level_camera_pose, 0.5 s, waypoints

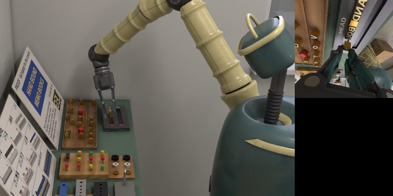R -102 921 1785, 25 86 -44, 97 -20 15, 16. Base. Camera 997, 2 43 90, 100 -5 0
R474730696525586456597480515016 B500500500

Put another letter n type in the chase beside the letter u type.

R475732696525586456597480515000
